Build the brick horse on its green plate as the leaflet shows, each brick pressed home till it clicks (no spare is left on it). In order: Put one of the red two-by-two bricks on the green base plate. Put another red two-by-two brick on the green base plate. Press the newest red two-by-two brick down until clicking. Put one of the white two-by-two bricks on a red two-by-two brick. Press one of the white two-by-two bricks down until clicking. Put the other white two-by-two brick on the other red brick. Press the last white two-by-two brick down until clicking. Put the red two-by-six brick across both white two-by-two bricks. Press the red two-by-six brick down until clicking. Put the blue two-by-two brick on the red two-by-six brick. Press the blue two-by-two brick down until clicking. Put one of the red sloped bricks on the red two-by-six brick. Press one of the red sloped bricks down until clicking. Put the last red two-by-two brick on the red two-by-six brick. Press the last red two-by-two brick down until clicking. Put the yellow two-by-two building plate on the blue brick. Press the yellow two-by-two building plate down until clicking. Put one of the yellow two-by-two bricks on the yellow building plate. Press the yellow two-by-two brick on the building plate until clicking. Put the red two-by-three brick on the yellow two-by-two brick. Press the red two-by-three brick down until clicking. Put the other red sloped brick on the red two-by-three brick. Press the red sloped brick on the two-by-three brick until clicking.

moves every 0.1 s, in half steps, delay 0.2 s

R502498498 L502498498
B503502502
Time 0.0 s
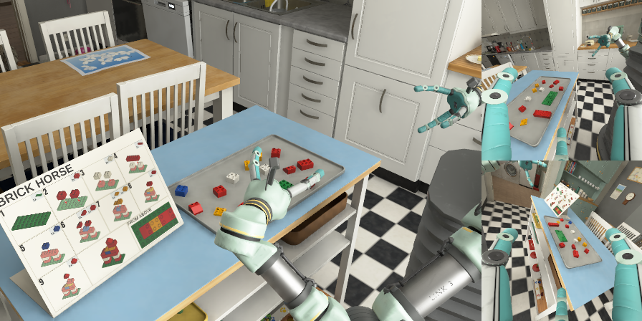C533 R643651555407527476478509597142t500418647i571541647m429541647e728685530 L527642455539514591587462469142t500582647i571459647m429459647e558670375

B509507507
B519514515
B528522522
B537529529
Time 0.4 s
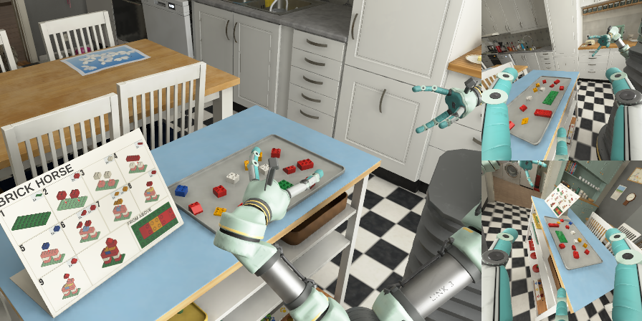C533 R640651555407526475476509597142t500418647i571541647m429541647e725685531 L525641453538514591587462470142t500582647i571459647m429459647e557670375

B544535534
L496500497 B550539538
B553542541
B554544543
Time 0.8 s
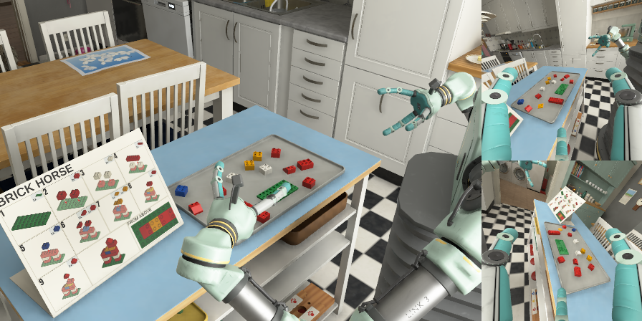C533 R610651549410527467468509594142t500418647i571541647m429541647e701686533 L504642438530514594589462477142t500582647i571459647m429459647e545670364

B554544544
B553543542
B549539539
B544535535
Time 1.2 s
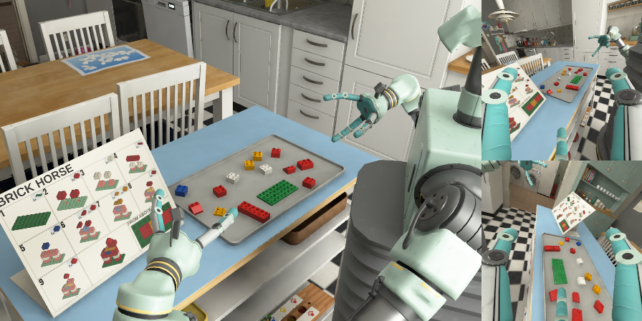C533 R570651537414527456457509590142t500418647i571541647m429541647e663685532 L478642414518514597592461488142t500582647i571459647m429459647e528670346

B538530530
B530523523
B521516516
B511508508
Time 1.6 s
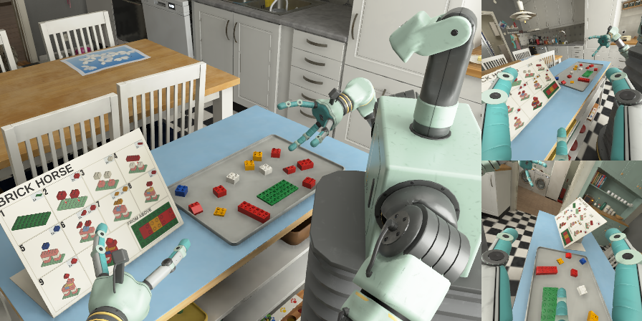C533 R539651524419527448449509585142t500418647i571541647m429541647e631685527 L460642392509514599592461497142t500582647i571459647m429459647e516670328

hold
hold
hold
R498498500
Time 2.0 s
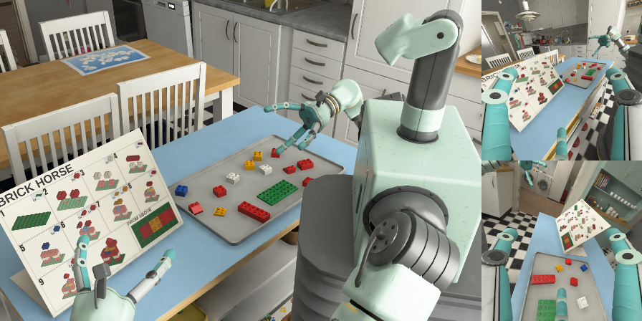C533 R533651521420527447447509584142t500418647i571541647m429541647e621685525 L456642388507514599592462499142t500582647i571459647m429459647e512670323

hold
hold
hold
hold
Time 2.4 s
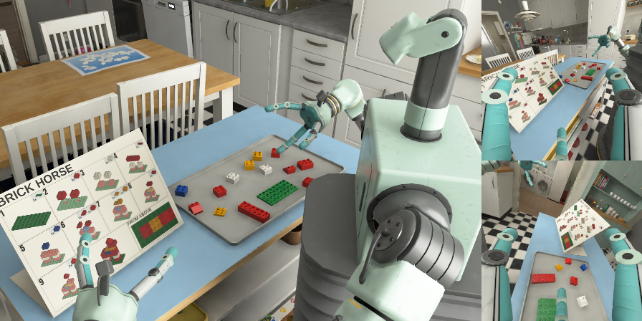C533 R533651521420527446447509584142t500418647i571541647m429541647e621685526 L456642388507514599592462499142t500582647i571459647m429459647e512670323

R502498500t500501500i499500500m501500500
R491498489496492501500t500509500i492496500m508496500
R477498475494484501500t500512500i490494500m510494500
R456500455490472497500t500511500i491494500m509494500
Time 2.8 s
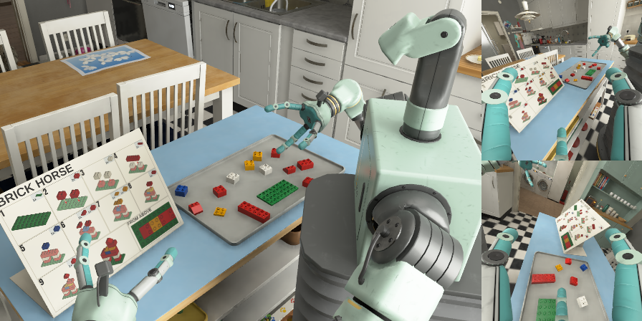C533 R533651521420527446447509584142t500419647i570540647m430540647e621685526 L457641388507514599592462499142t500582647i571459647m429459647e512670323

R439502437489460495500t500507499i491495499m509495499
R421510418494448487500t500506500i491495500m509495500
R409520405502440482500t500505500i491495500m509495500e376466587
R403534404513440472500t500506500i490494500m510494500e361448597
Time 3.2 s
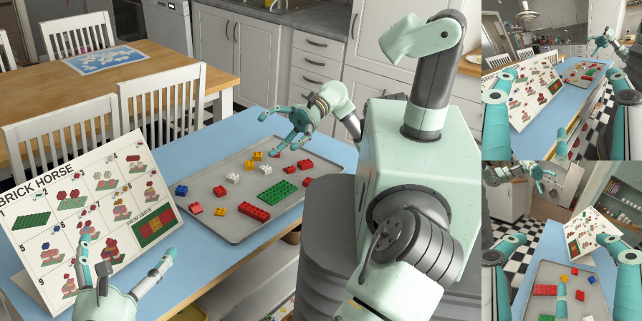C533 R526651514429525434435514575115t500433647i556533647m444533647e615685529 L456642388507514599592462499142t500582647i571459647m429459647e512670323

R404546410524444467500t500507500i490494500m510494500e351432594
R408554425538454463500t500508500i490494500m510494500e348416588
R414560443547464462500t500508500i490494500m510494500e346410574
R417564464557478460500t500508500i490494500m510494500e348410556
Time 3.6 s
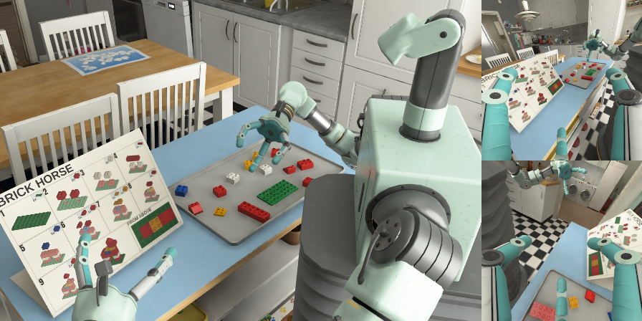C533 R512657499458537417417521551092t500441647i545526647m455526647e595679543 L456642388507514599592462499142t500582647i571459647m429459647e512670323

R421564482562488462500t500508500i496497500m504497500
R424562504566498463500t500509500i496498500m504498500
R430558521566506467500t500504500i498499500m502499500
R439554540565514469500t500507499i487493497m513493497
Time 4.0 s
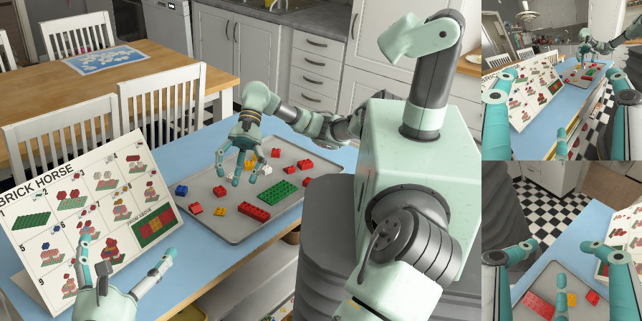C533 R499668492480567428415525546071t500451647i536520647m464520647e572666553 L456642388507514599592462499142t500582647i571459647m429459647e512670323

R447548555563520472500t500503500i499500500m501500500
R457542574559524476500t500505500
R467538587556526479500e448444503
R479538602552528481500
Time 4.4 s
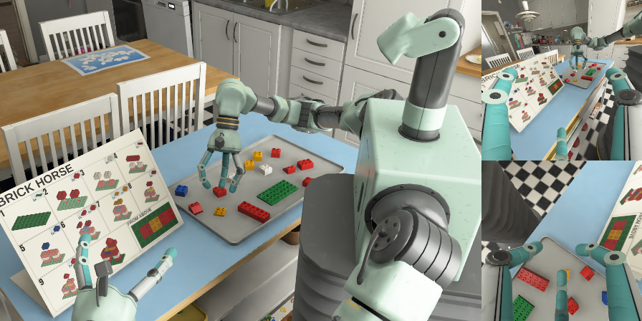C533 R489678499490589456422520560058t500458646i530517646m470517646e555654554 L456642388507514599592462499142t500582647i571459647m429459647e512670323

R488540612546528482500e486450514
R500546625540528485500
R509552634535524487500
R517556629527520490500e531472522
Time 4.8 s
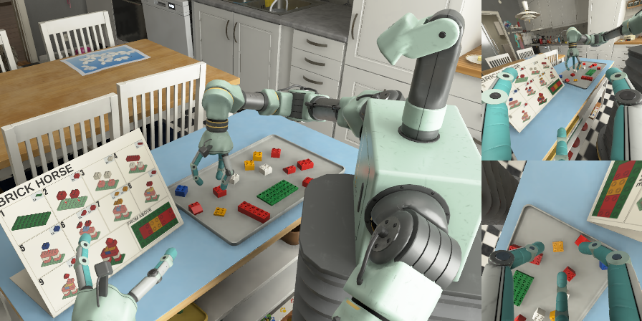C533 R485684515495599484434509574062t500460647i533520647m467520647e549645556 L456642388507514599592462499142t500582647i571459647m429459647e512670323

R521558614519514493500
R518558578
R512556543506504499500
R506548515
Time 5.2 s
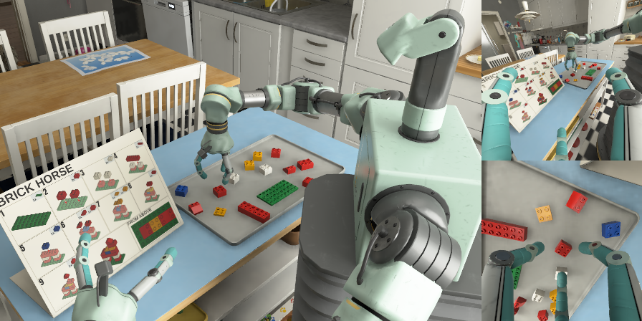C533 R487693535499600498442501582062t500461647i533520647m467520647e553640559 L457641388507514599592462499142t500582647i571459647m429459647e512670323

R502538502
R502526498
R502516498
hold
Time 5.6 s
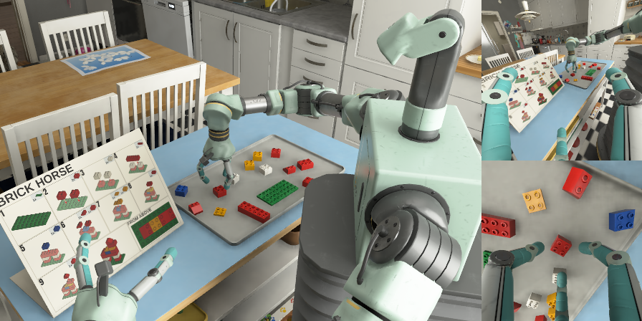C533 R488701539500600500443500582062t500461647i533520647m467520647e556642560 L456642388507514599592462499142t500582647i571459647m429459647e512670323

R502502500
hold
hold
hold
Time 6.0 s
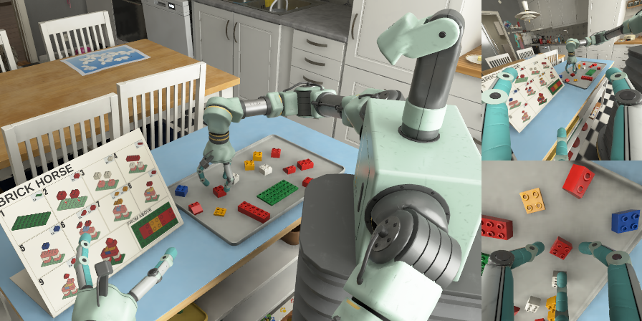C533 R488703539500600500443500582062t500461647i533520647m467520647e556643559 L457642388507514599592462499142t500582647i571459647m429459647e512670323

hold
hold
R504494498
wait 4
R504514498500502500500t500508500i492495500m508495500
R503528494500504500500t500512500i489493500m511493500
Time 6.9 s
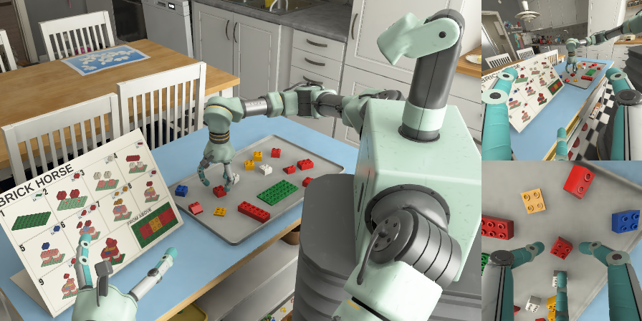C533 R488703539500600500443500582062t500461647i533520647m467520647e556643560 L456642388507514599592462499142t500582647i571459647m429459647e512670323

R503536494t500512500i489493500m511493500
R503528496t500512500i489493500m511493500
R502516498t500502500i497498499m503498499
Rt500504498i493496497m507496497
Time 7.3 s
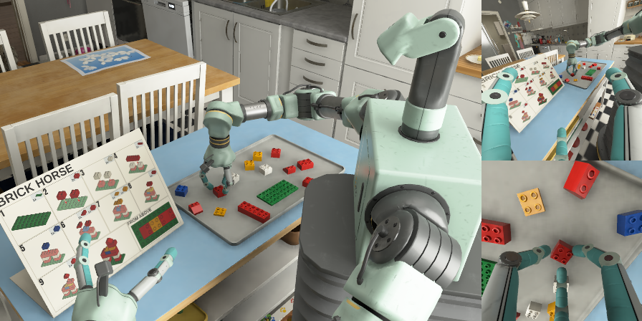C533 R488707538500600500445500583037t500473647i523513647m477513647e556645559 L456642388507514599592462499142t500582647i571459647m429459647e512670323

Rt500503498i493496496m508496496 L502498500
Rm507497497
R504500498i493497498
R504494498500504500500i493498498
R506480497500514500500
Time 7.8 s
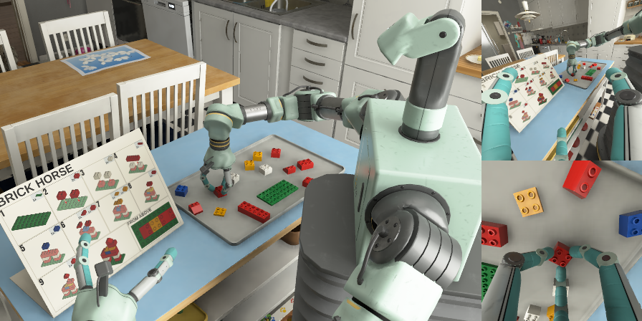C533 R488708538499600500445500583030t500477645i521510646m479510646e556646559 L456642388507514599592462499142t500582647i571459647m429459647e512670323

R512466498500530500500
R536456497500550500500
R568454493500570500500t500501500i493498498m507498498e549492518
R600466491500586500500t500502499i492497497m508497497
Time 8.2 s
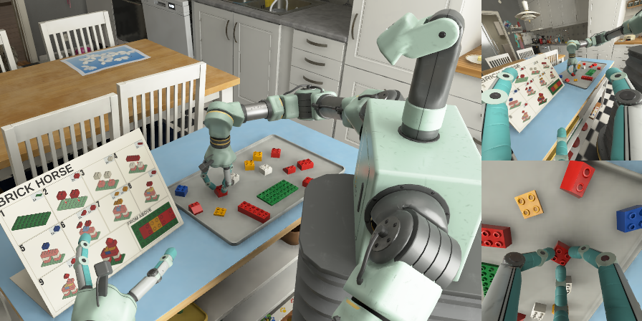C533 R489705538500600500452500588027t500479645i519510646m480510645e556645559 L456642388507514599592462499142t500582647i571459647m429459647e512670323

R586478491500572500500t500503499i491497497m509497497
R556490495t500503499i490497496m510497496
Rt500503499i489497495m511497495
Rt500503499i488496495m512496495
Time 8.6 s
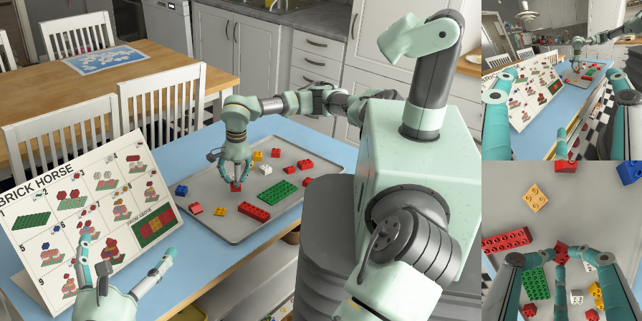C533 R501700537499600500490500600024t500482644i519508646m480508645e566644563 L457642388507514599592462499142t500582647i571459647m429459647e512670323

Rm513496495
hold
hold
R514488498
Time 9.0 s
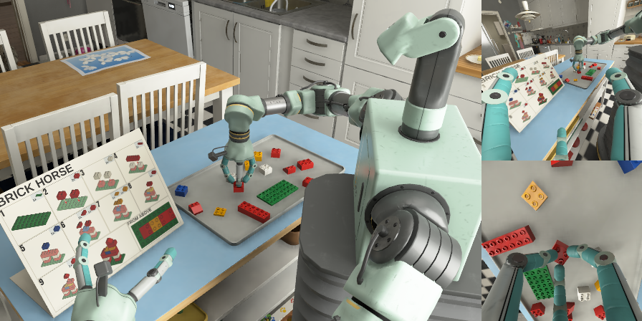C533 R502700537500600500495500600022t500484643i519507645m481507645e568643563 L456642388507514599592461499142t500582647i571459647m429459647e512670323

R528480496500502500500
R544480496500514500500
R558488495500528500500
R566498493500546500500
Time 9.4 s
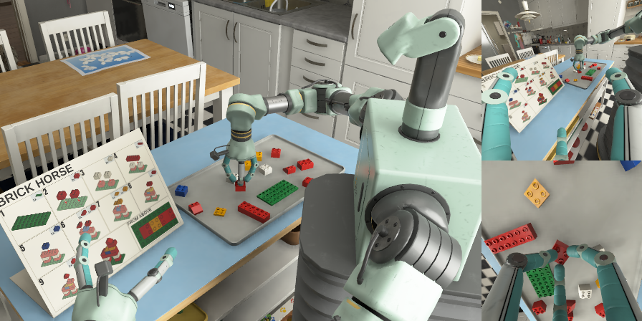C533 R505699537500600500496500600022t500484643i520506645m481507645e569643564 L456642388507514599592462499142t500582647i571459647m429459647e512670323

R570506493500558500500
R570510493500566500500
R568512493498570500500
R568514493500570500500
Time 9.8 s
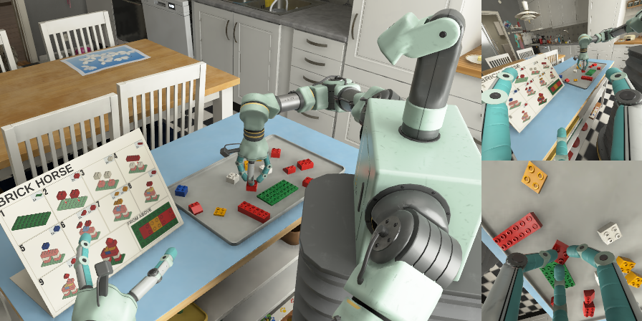C533 R514699536500600500519500598022t500484643i520506645m481507645e577640565 L456642388507514599592462499142t500582647i571459647m429459647e512670323

R564518494500570500500
R556520493500562500500
R542522495500554500500e532500500
R526518497500538500500
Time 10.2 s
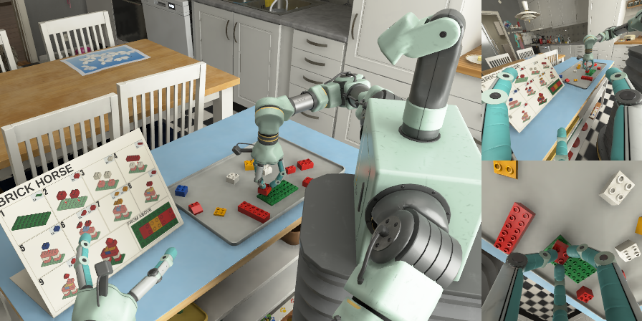C533 R524701535500600500554500584022t500484643i520506645m481507645e586637567 L456642388507514599592462499142t500582647i571459647m429459647e512670323

R514514498
R506508499500510500500
hold
R504504498
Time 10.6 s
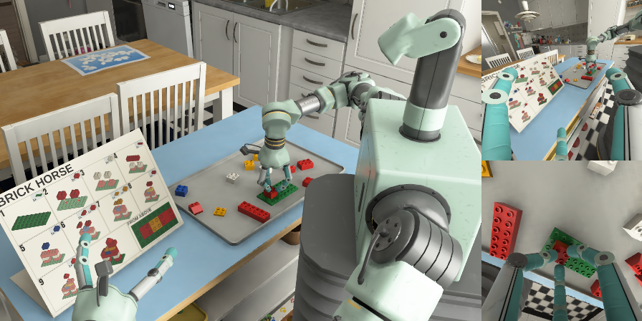C533 R528704535500600500570500572022t500484643i520507646m481507645e591637567 L456642388507514599592462499142t500582647i571459647m429459647e512670323

hold
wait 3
R506504501498500500500
R509504505496500501500
R509508505
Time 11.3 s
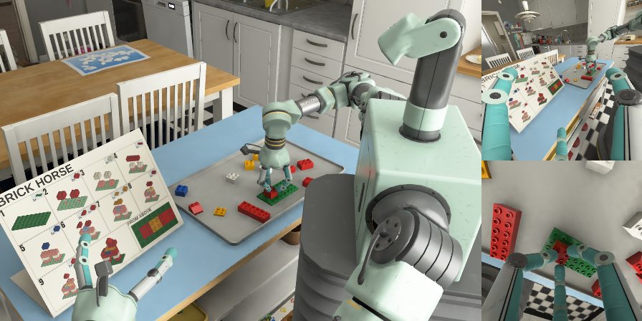C533 R528704535499600501571500571021t500485643i520507646m481507645e591637567 L456642388507514599592462499142t500582647i571459647m429459647e512670323

R508514503
R506516503
R506518503
R506520503
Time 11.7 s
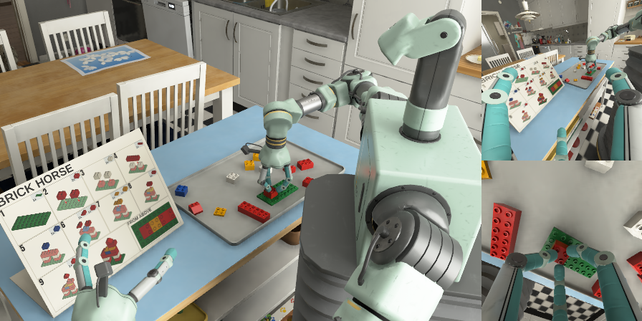C533 R529704535498600499571502571022t500484643i520506645m481506645e592635567 L456642388507514599592462499142t500582647i571459647m429459647e512670323

R506522503500500498500
R506526503
R506528503
R506530503
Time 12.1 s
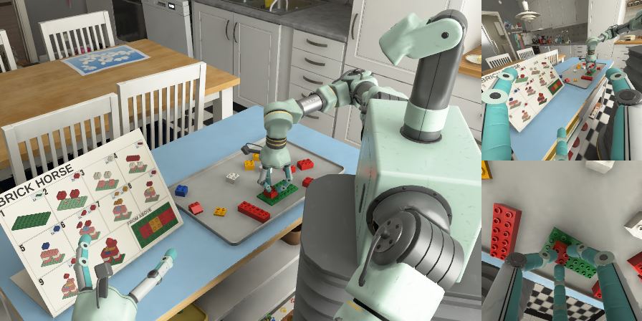C533 R528705535498600499571502571022t500484642i520506645m481506645e592635567 L457642387507514599592462499142t500582647i571459647m429459647e512670323

R506532503
hold
hold
R506520503
R506510501501502496500
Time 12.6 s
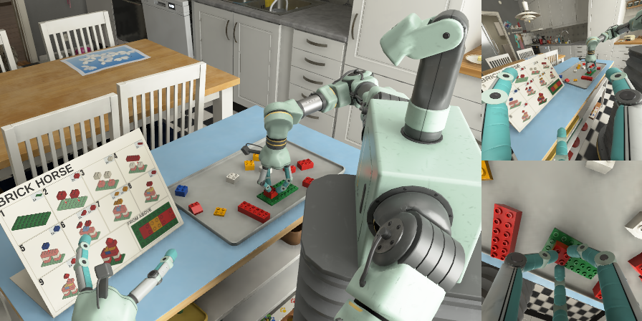C533 R528705535497600499571503571021t500485641i520507645m481507645e592636567 L457642387507514599592462499142t500582647i571459647m429459647e512670323

R504498499
R504488499
R504486499
R506488501i487498495
hold
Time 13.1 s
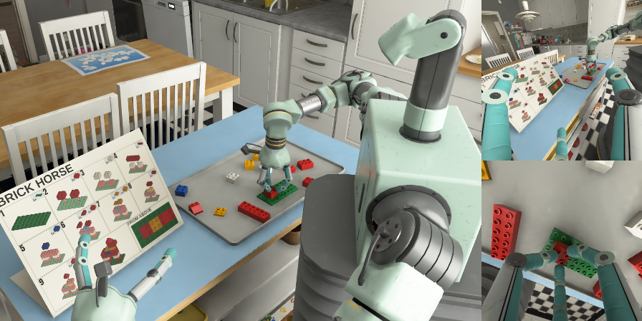C533 R528704535499600499572502570021t500485642i520506645m481506645e592636567 L456642388507514599592461499142t500582647i571459647m429459647e512670323

hold
R502496500
hold
hold
